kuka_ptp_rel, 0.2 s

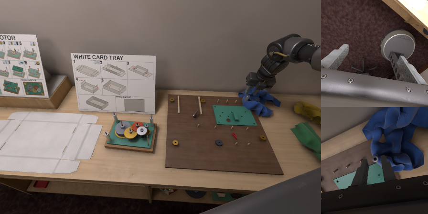R joints 95 58 -120 58 -59 9 -56, 562 -654 99, 18 -10 -98, -50 -86 -1, 29. L joints 3 123 4 139 -68 26 145, 295 458 312, 0 0 -100, 0 -100 0, 110. Torso joints 760. Base. Head -17 48. Camera 125 -23 654, 64 -19 -75, -29 -96 0

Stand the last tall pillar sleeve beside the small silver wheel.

R: PTP_REL {A1 -0.29, A2 0.02, A3 -0.10, A4 -0.10, A5 0.48, A6 0.21, A7 -0.69}
L: PTP_REL {A1 0.08, A2 0.00, A3 -0.02, A4 0.04, A5 -0.02, A6 0.02, A7 0.01}
